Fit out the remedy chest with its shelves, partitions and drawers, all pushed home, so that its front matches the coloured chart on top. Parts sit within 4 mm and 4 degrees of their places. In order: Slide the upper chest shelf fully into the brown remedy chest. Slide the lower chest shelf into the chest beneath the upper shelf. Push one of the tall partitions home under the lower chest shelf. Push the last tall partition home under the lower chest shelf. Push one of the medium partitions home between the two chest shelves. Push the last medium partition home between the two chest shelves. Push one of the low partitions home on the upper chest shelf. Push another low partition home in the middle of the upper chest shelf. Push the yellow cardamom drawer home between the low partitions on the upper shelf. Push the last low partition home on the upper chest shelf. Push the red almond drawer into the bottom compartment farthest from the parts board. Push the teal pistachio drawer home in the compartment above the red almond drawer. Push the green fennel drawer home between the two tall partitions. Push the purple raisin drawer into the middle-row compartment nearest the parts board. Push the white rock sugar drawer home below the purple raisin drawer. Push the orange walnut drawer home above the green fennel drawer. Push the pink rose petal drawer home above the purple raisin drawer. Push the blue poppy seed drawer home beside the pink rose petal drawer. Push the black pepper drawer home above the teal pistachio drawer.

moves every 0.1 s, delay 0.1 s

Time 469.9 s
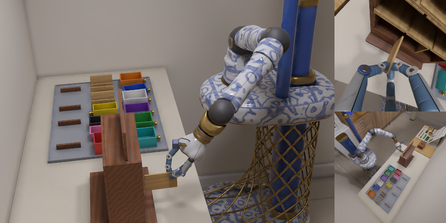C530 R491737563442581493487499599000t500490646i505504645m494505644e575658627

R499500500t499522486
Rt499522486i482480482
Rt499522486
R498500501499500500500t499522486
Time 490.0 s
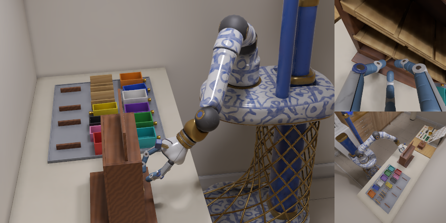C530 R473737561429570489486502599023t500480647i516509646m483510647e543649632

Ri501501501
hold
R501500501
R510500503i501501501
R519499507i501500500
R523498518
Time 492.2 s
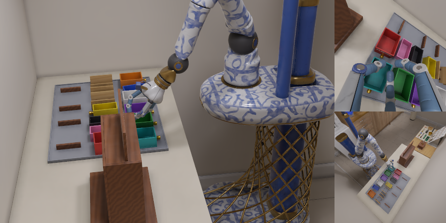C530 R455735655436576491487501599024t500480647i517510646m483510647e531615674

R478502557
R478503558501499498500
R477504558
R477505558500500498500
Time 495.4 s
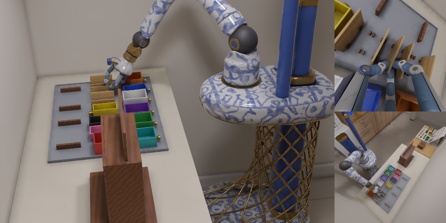C530 R425754744444582492486500599008t500488647i511507647m491506648e510638750

Ri496496500
Rt500501499i499499499m501498499
Rt500510496i490494494m511493494
Rt500518490i481489485m521487486
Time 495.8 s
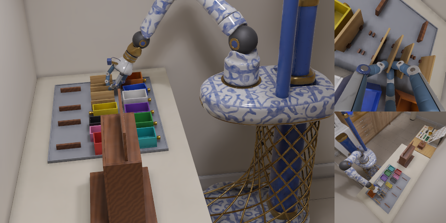C530 R425754744444582492486500599005t500487646i508505646m491506646e510638750

R500498500t500523486i476485480m525485480
R501488499m522485482
R502477497t500521487
R506468489500500501500m521485483
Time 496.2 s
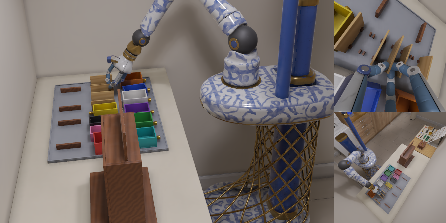C530 R426749744444582492487500599000t500490645i505505645m495505644e513635750

R511464479t500520488m522486482
R517472467500499502500
R521484458499499503500e504471450
R525491451499500504500e501474438
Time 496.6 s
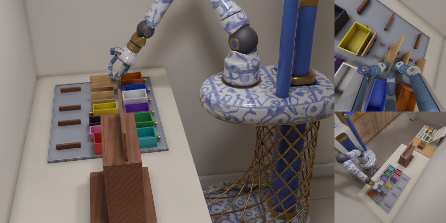C530 R432737730441580492486500599000t500490645i505505645m495505644e518622735

R528494445499500504500e503479438
R529495445499501504500
R529495445499501504500
R529495444500500503500
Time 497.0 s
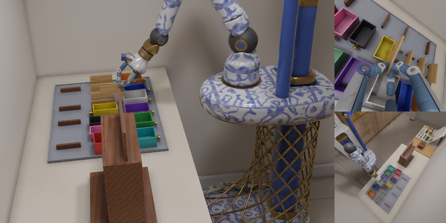C530 R444735705435575491487500599000t500490645i505505645m495505644e520614710

R530496444500500503500
R530496444
R529495444499500502500
R528495443
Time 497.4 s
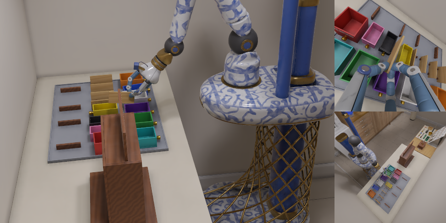C530 R456732680432573491487500599000t500490645i505505645m495505644e527611694

R528496443500500501500
R530495443
R530495444
R530495445
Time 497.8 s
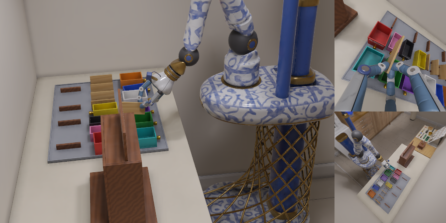C530 R468730655431572491487500599000t500490645i505505645m495505644e535611682

R529495444
R529495444499500499500
R529496444499500498500
R529495444500501498500
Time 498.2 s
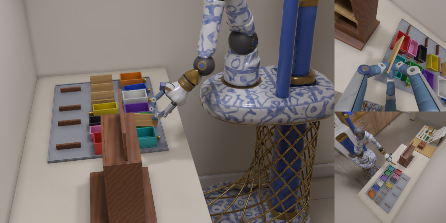C530 R480728629432572490487501599000t500490645i505505645m495505644e540612672

R529495444500501498500
R529495445500500497500
R528495445500500496500
R528495444500500496500
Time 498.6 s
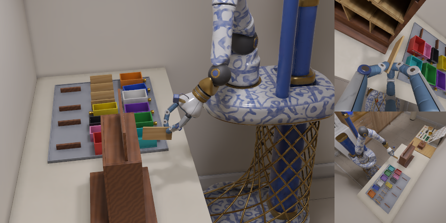C530 R492726603435575491488501599000t500490645i505505645m495505644e541617662

R528495444500500496500
R527495447500500496500
R523495450499500496500
R512496452499499496500
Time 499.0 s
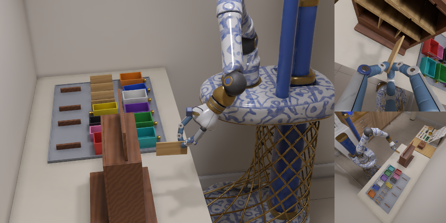C530 R503724579440579492488501599000t500490645i505505645m495505644e540626650

R499496456500499497500
R485497466500500498500
R475498478499500499500
R473498488
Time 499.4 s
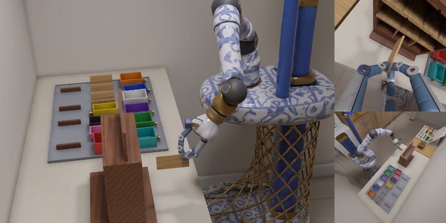C530 R498723564443582493488501599000t500490645i505505645m495505644e536636642

R477499494
R487500497e498502499
R495500500
hold
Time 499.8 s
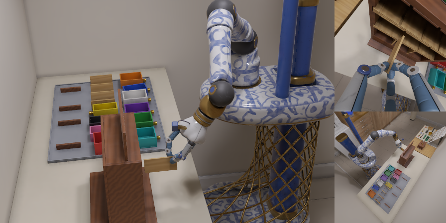C530 R492723562443582492488501599000t500490645i505505645m495505644e534638641

hold
R499499500
R498500500499499501500
R496500500498498502500
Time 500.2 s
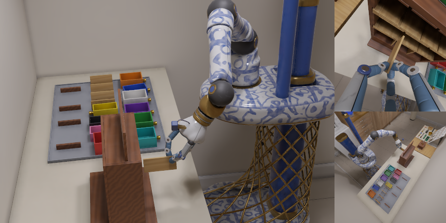C530 R491723562442581491487502599000t500490645i505505645m495505644e534638642

R495500499
R494500499
R494500499
R494500499
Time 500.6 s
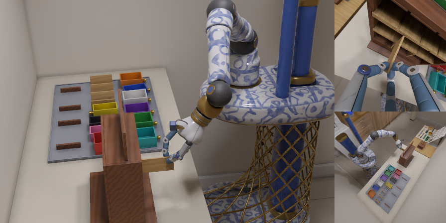C530 R489723562441580489486503599000t500490645i505505645m495505644e533638642

R494500500
R494499500
R496499499
hold
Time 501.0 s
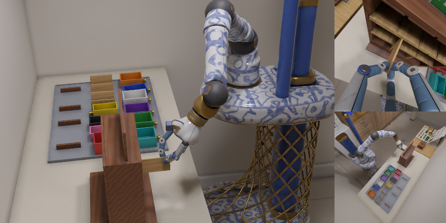C530 R486723562441580489486503599000t500490645i505505645m495505644e532638642

hold
hold
R495499500
R490499499500499500500
R487500498
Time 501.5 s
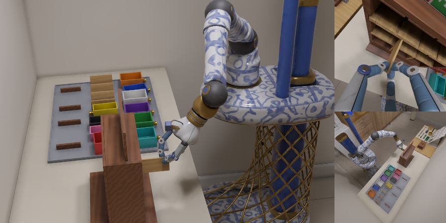C530 R485723562441580489486503599000t500490645i505505645m495505644e531639642

R486500498
R487500498
R489499498t500516491i483489487m517489487
R492499498t500505497i494496496m506496496
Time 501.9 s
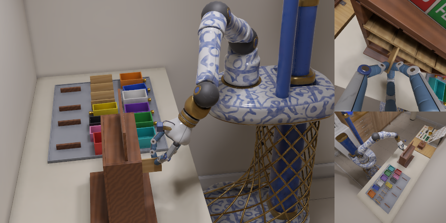C530 R479723561442580489485503599000t500490645i505505645m495505644e529641642

R494499499t500499500i501500500m499500500
R496500500t500499500i501501500m499501500
R497500500t500499500i501501500m499501500
Rt500499500i502501500m498501500
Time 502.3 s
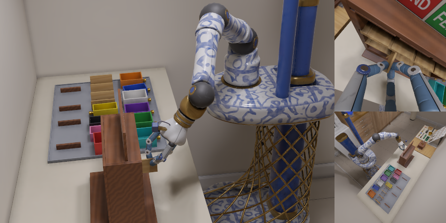C530 R477723560441580489485503599005t500487646i507506645m493506645e528642641

Rt500495500i506503500m494503500
R500499501t500492500i508503501m492503501
R501500502t500494500
R510504503500500503500t500498500i505502501m495502501
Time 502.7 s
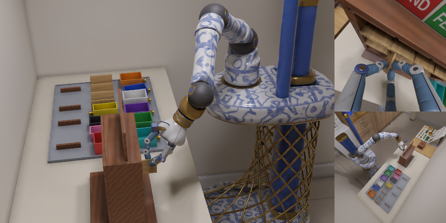C530 R476722561441580489485503599017t500481646i513509646m487509645e528642642

R520509504500500507500m497501501
R526512505499501509500
R527512504499501510500i501500500
R520508498500500507500
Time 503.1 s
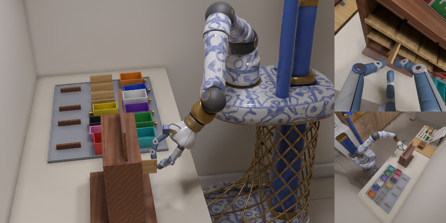C530 R485727562433574489486502599022t500481646i516510646m484510646e536640639

R511504492500500504500
R498502492m499500500
R488501493
R480500494
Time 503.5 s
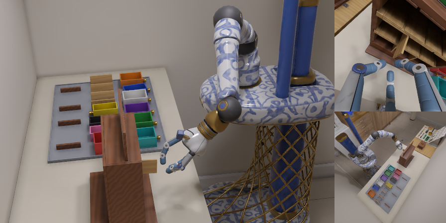C530 R487728559429570489486501599023t500481646i517510646m483510646e537644636

R476499495
R476499496
R478499497
R484500498
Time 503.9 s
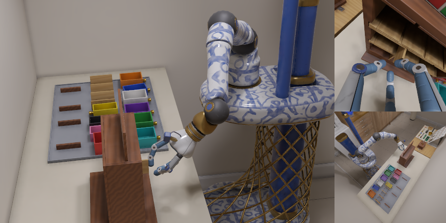C530 R477728557429570489486501599023t500481646i517510646m483510646e533648636

R490500498
R495499499
hold
hold
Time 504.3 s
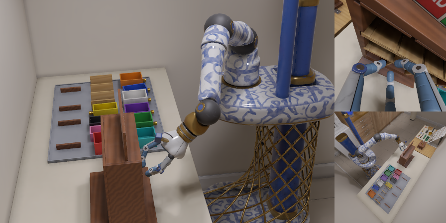C530 R473728557429570489486501599023t500481646i516510646m483510646e531649635

Ri502500500
R502500501i502500501
R511500503
R520500508e512489502
R523502519500500498500i499500500e512480508
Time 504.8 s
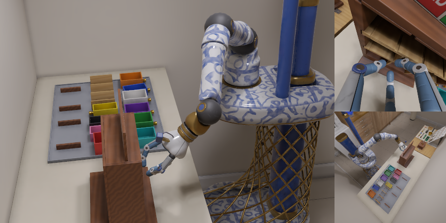C530 R475728557429570489485501599024t500481646i518510647m483510646e532648636

R520504531501500497500
R506504540501501496500
R492505546501501495500
R483507552502500494500
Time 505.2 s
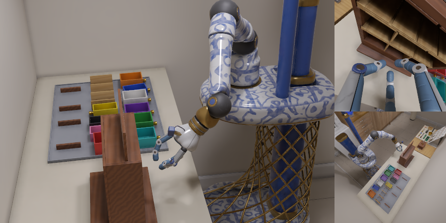C530 R483730572432573489486502599023t500481646i517510647m483510646e535634644

R479508558502500493500
R478507560502501493500
R478507560502501494500
R478507560501500494500
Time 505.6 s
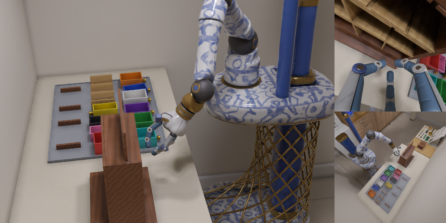C530 R476733594439578490486501599023t500481646i517510647m483510646e531626655

R478507560501500494500
R478506560502501495500
R479506560502501495500
R479506560501500495500e496491522
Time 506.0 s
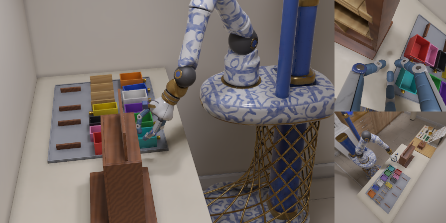C530 R466737624446584491486501599023t500481646i517510647m483510646e527618670

R478505560501500496500e495493521
R478505560501500497500
R478504560501500497500
R479504560501500497500
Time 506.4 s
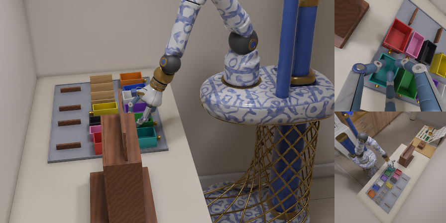C530 R458739651451587492486501599023t500481646i517510647m483510646e524616681

R479504560501501498500
R479504560501501498500
R478503560
R478502560500500499500
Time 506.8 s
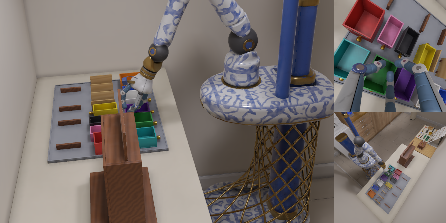C530 R449741678454589493486501599023t500481646i517510647m483510646e517616698

R479501561500500499500
R479501561
R478501561
R478500560
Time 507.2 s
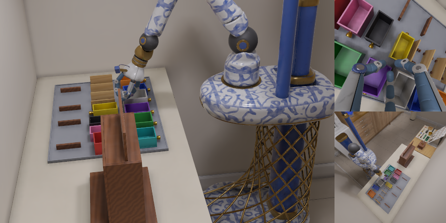C530 R441742705455589493486501599023t500481646i517510647m483510646e514619715

R479499560
R479499560501500501500
R479500560
R479499561500500502500
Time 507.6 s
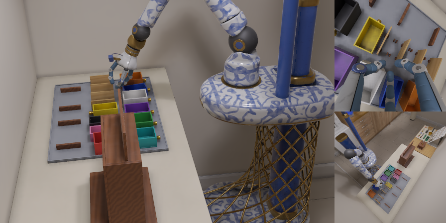C530 R432742732455589493486500599023t500481646i517510647m483510646e511624728

R479498560500500503500
R480498558500501503500e492518523
R481499554e491519520
R484501544500500502500e493519519
